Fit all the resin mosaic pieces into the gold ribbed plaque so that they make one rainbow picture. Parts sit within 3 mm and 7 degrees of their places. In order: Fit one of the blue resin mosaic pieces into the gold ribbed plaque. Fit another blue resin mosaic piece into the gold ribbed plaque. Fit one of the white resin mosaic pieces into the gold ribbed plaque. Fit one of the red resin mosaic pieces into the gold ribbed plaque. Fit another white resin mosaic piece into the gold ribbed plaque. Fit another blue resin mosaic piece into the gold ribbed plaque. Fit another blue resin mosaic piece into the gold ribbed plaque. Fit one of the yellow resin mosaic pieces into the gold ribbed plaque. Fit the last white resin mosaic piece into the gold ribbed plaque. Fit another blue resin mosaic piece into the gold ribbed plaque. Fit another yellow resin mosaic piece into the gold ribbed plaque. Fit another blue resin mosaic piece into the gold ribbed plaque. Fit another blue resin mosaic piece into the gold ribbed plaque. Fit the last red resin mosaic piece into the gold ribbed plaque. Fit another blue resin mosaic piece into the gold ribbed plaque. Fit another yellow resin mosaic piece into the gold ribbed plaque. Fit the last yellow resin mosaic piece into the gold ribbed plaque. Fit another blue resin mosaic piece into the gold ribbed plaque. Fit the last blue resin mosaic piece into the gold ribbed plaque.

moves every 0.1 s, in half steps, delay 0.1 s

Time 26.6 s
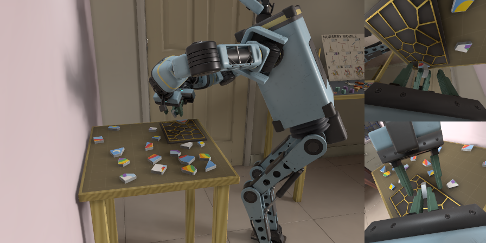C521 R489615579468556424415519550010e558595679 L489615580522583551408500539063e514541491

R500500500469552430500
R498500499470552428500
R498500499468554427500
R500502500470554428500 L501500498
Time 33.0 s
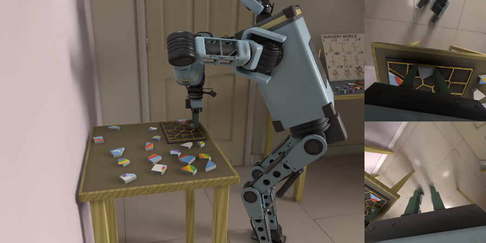C521 R514600666500600500540500592027e567560722 L513631583500600500508500400040e497537519

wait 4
L500500500500500500510
L500500500500500500505
hold
hold
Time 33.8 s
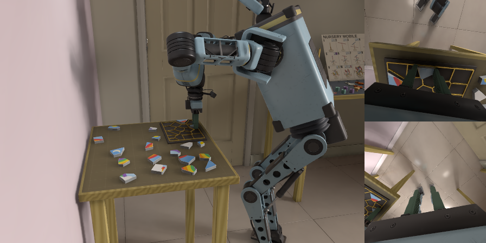C521 R514600666500600500540500592027e567560722 L512632583500600500508500400040e497537519

hold
hold
L500494500
L500484500
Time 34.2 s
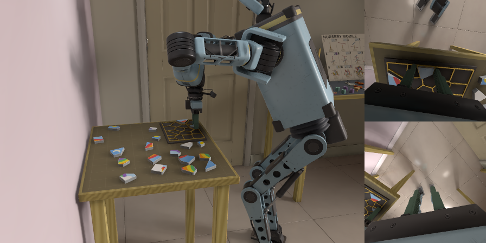C521 R514600666500600500540500592027e567560722 L512632583500600500508500400045e497537519

L500478492500502500500
L497478479500506500500
L492482459500514500500
L487484439500522500500
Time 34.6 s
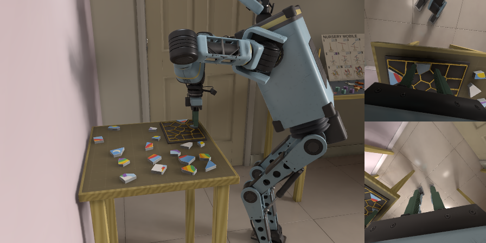C521 R514600666500600500540500592027e567560722 L512628580500600500505500400045e499535515

L485488417500528500513e557508403
L481490400500534500500e580522380
L481498392500538500500e599540377
L480506389498538499500
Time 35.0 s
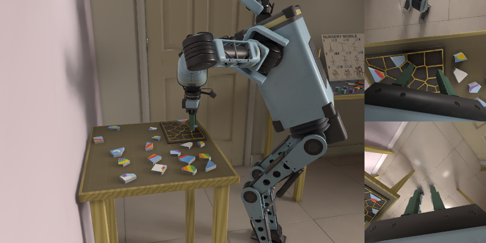C521 R514600666500600500540500592027e567560722 L508625561500600501482501402058e511536495

L484516398498536499500
L485516415499530502500
L490518435498522501500
L490514458498514501500e540528482
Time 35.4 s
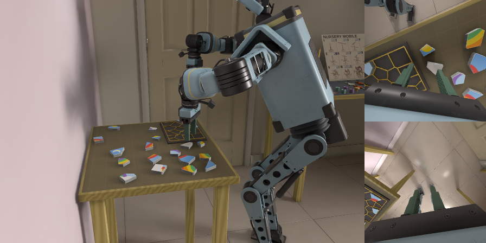C521 R514600666500600500540500592027e567560722 L505628541500600501459501409058e535551474

L494508478498508499500
hold
hold
hold
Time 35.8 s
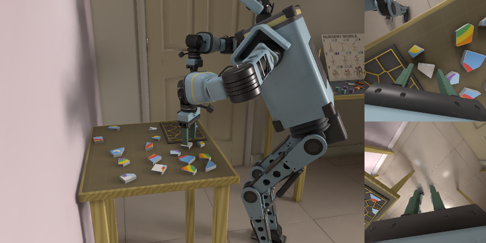C521 R514600666500600500540500592027e567560722 L504630537500600500454500411058e541555472

L499508498499500502500
L499518498
L501520498
L500516500
L500512500
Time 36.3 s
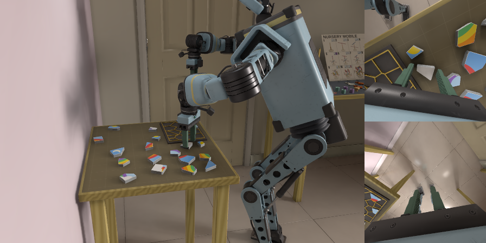C521 R514600666500600500540500592027e567560722 L504632536499600500454499411058e540554472

L500506500500500500482
hold
hold
hold
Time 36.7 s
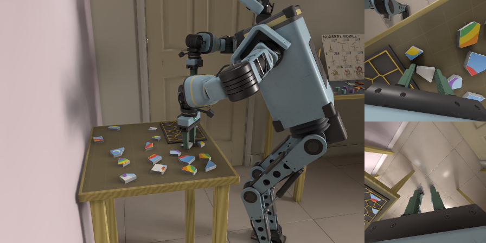C521 R514600666500600500540500592027e567560722 L504634536499600500454499411045e539554472

L500498500
L500490500
L499482502
L502476515500496500500
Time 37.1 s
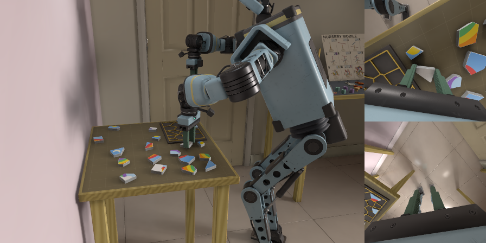C521 R514600666500600500540500592027e567560722 L504633536499600500454499411044e540554472

L503474534500490500500
L503476557500484500500
L504480578501480498500e403428559
L506484595501476498500e392428587
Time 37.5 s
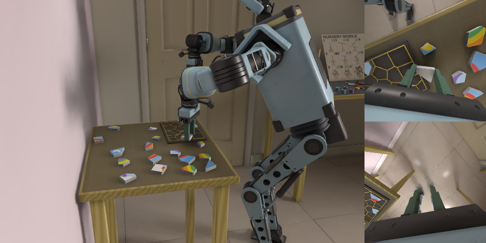C521 R514600666500600500540500592027e567560722 L505627548499600499464499407044e526544480

L506488609500472500500e391438607
L508492618500468500500
L511496623502468501500
L509500622502468501500
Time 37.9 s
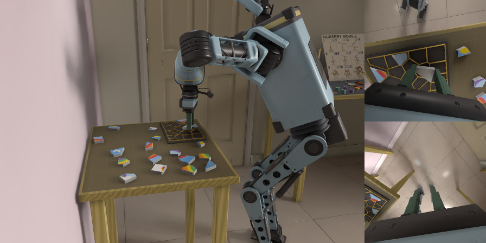C521 R514600666500600500540500592027e566561722 L506625569499600499483499401044e509534499

L509504622502468501500e442498632
L507508605502472501500
L504512584502478501500
L502512556502484501500e483516556
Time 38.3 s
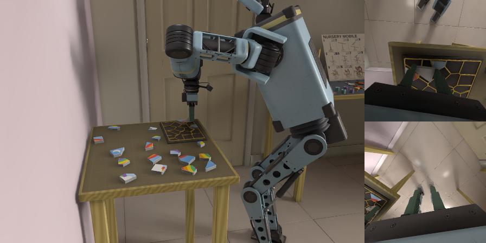C521 R514601666500600500540500592027e567560722 L509627596500600499506499400044e494532531

L501508535502490501500e492520529
L500504516e496514507
L498500506
hold
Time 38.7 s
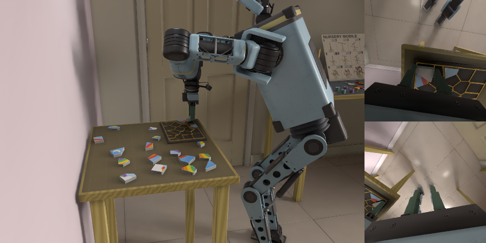C521 R514600666500600500540500592027e567560722 L509628601499600500511500401044e493535535

hold
hold
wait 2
L499500498
hold
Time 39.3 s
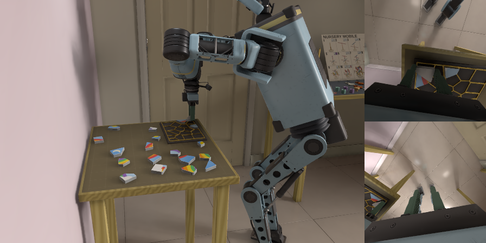C521 R514600666500600500540500592027e567560722 L509628601499600500511500401044e493535535

hold
hold
L500506500
L500514500
L500516500
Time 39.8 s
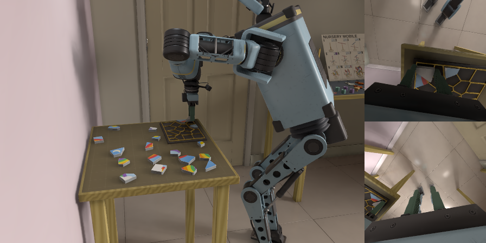C521 R514600666500600500540500592027e567560722 L509629600499600500511500401044e493535535

L500514500
L500510500
L500508500
hold
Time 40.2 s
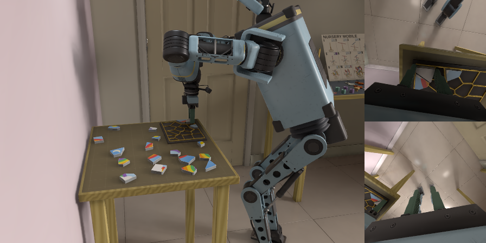C521 R514600666500600500540500592027e567560722 L509632600499600500511500401044e493537536

hold
hold
L500500500500500500510
L500500500500500500505
hold
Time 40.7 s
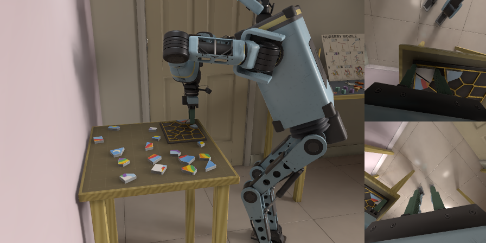C521 R514600666500600500540500592027e567560722 L509632600499600500511500401044e493537536

hold
L500498500
L500488500
L501480498
L495478486500496500500
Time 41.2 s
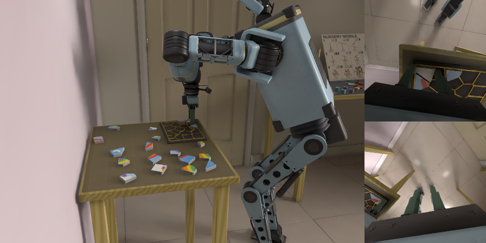C521 R514600666500600500540500592027e567560722 L509631600500600500511500401049e493537536

L489480472500490500500
L480482451500486500500
L471484430498482499500e522496417
L464488412500476500500e534506395
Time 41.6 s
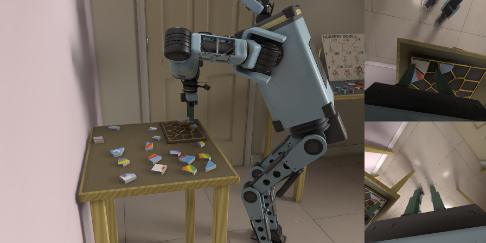C521 R514600666500600499540500592027e567560722 L506627594499600500517500401049e495534528

L459492398500472500500
L456496393500470500500
L456500393498470499500
L458500396498470499500
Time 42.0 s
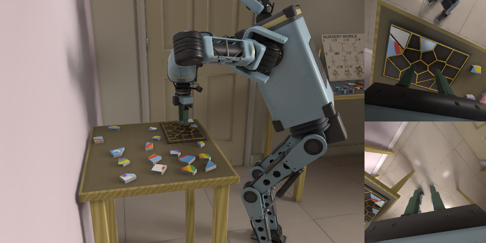C521 R514600666500600500540500592027e567560722 L498625573500600500536501407049e505535504

L456500393500470500500e571532411
L456500393500470500500e573538422
L456502393498470501500
L456500393498470501500
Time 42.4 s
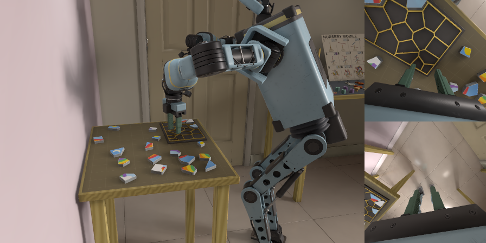C521 R514601666500600499540500592027e567560722 L488625550500600501557500417049e520541485

L456502393500470500500
L456506393500470500500
L457512397498472499500
L462516411498476499500
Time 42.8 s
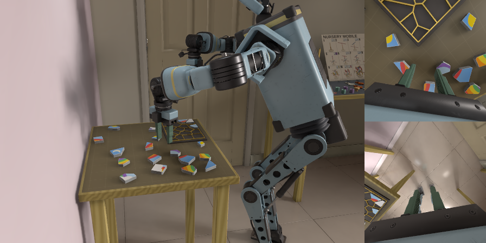C521 R514600666500600500540500592027e567560722 L478625527500600501574501432049e533548475

L469516430498480501500
L480514451498486501500
L487510470499492502500
L493506486
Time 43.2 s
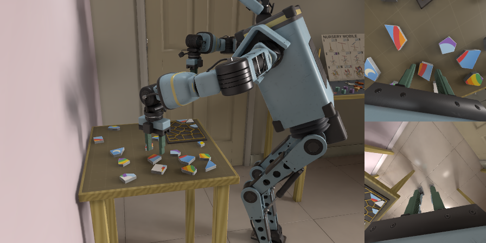C521 R514600666500600500540500592027e567560722 L472629511500600500583500444049e536551474

hold
hold
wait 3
L501500502
hold
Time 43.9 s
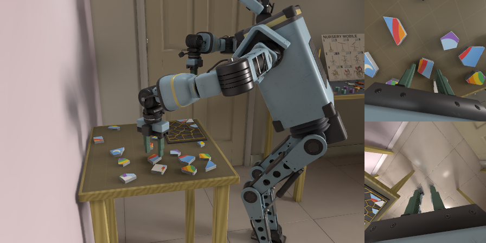C521 R514600666500600500540500592027e567560722 L471629509499600500584501446049e536551473

hold
hold
L500510500
L500520500
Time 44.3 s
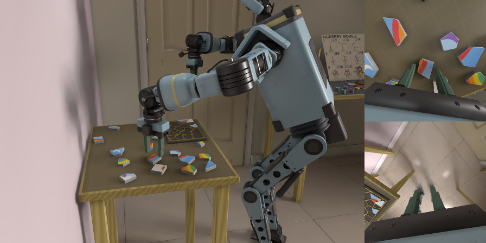C521 R514600666500600500540500592027e567560722 L471629509499600500584501446049e536551473

L500520500
L498516499500498500500
L501512498
L500506500500500500483
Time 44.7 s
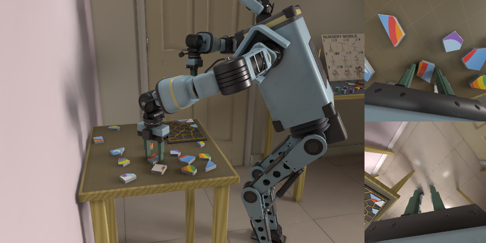C521 R514600666500600500540500592027e567560722 L471634509499600500584500446049e534550474

hold
hold
hold
L500498500
L500490500500500500495
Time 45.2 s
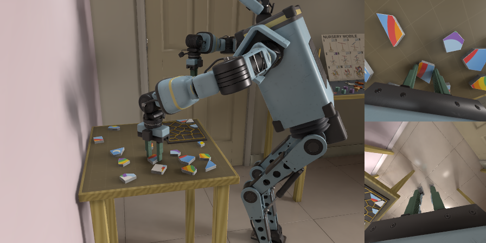C521 R514600666500600500540500592027e567560722 L471634509499600500584500446037e534550475

L501480502500502500500
L503476513500512500500
L505476526501526498500
L509478544501546498500
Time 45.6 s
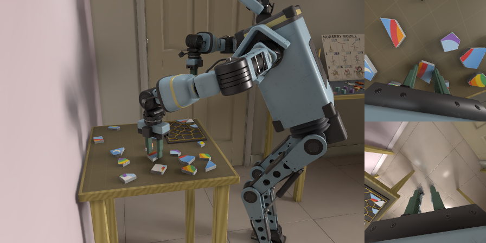C521 R514600666500600500540500592027e567560722 L471631510499600500582500443037e535550474

L515480562500564500500
L518482579500582500500
L519486590500594500500e460476525
L522492597502600499500e452476533
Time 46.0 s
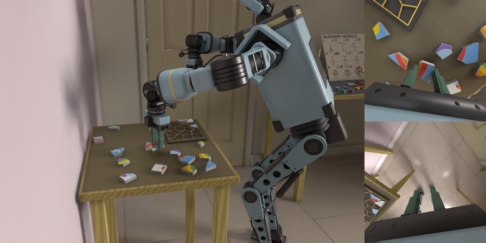C521 R514600666500600500540500592027e567560722 L474626523500600500548500412037e531547476

L522498597502600499500e446472539
L522498597500600500500e442472549
L522500595500600500500e441470557
L522502597501600498500e442470561
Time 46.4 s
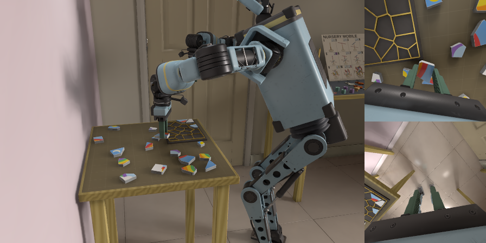C521 R514600666500600500540500592027e567560722 L479625544500600499474499403037e520541485

L522500597502600499500e445474568
L522500595502600501500e447480575
L520498594502600501500e450484580
L520502596502600501500e453488585
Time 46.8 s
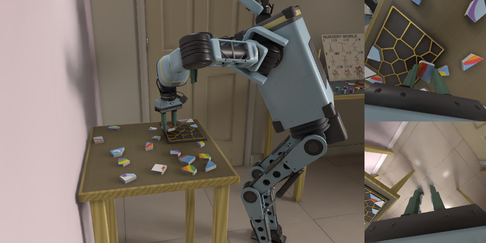C521 R514600666500600500540500592027e567560722 L484625565500600499415500448037e507535500

L521508593500596500500e458492588
L520510580500584500500e467496578
L514508566502568501500e476504560
L507506543502546501500
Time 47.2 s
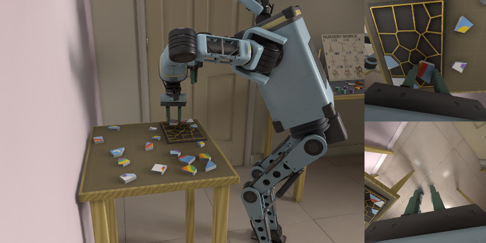C521 R514601666501600500540500592027e567560722 L489627585500600499401500516037e498534519

L506510524500528500500
L503504513500514500500
hold
hold
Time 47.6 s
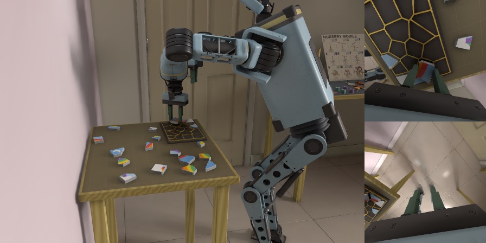C521 R514600666500600500540500592027e567560722 L490628592500600500408500540037e496534525

hold
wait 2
L501500498
hold
hold
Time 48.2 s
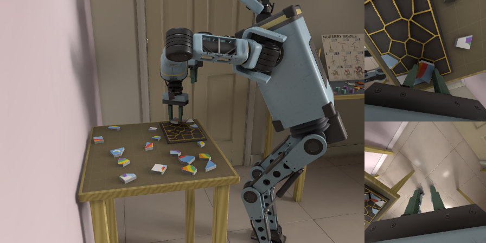C521 R514600666500600500540500592027e567560722 L490628592500600500408500540037e496534525

hold
L500508500
L500514500
L502516501
L500514500
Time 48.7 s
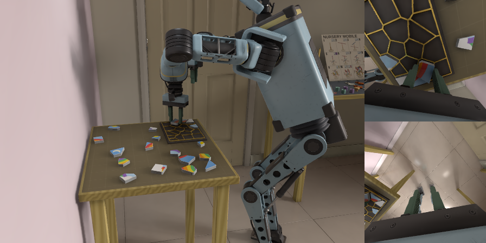C521 R514600666500600500540500592027e567560722 L490630591500600500408500540037e495535526

L500512500
L500508500
hold
hold
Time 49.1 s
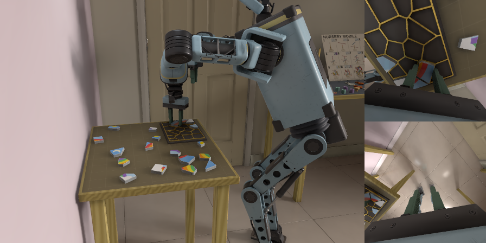C521 R514600666500600500540500592027e567560722 L490632592500600500408500540037e495536527

L500500500500500500510
L500500500500500500505
hold
L500490500
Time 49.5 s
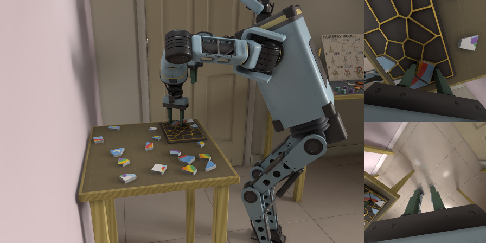C521 R514600666500600500540500592027e567560722 L490632592500600500408500540042e495536526

L498478499
L491476495500496500500
L480480490500492500500
L461484483500488500500
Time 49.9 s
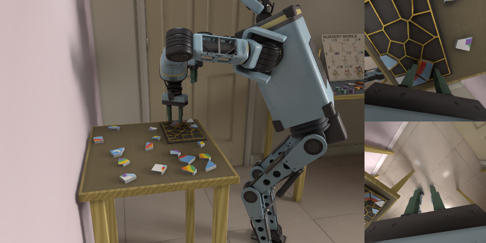C521 R514600666500600500540500592027e567560722 L489628591500600500408500538042e496534525

L446486477500484500506
L431494471500480500500
L422504467500476500500
L430512469500478500500
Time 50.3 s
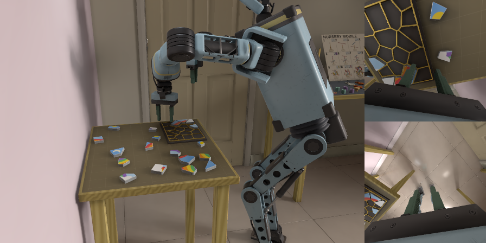C521 R514600666500600500540500592027e567560722 L476626586500600500403500525048e497534522

L444516477500484500500
L463514484499488502500
L478510490499492502500
L489506495
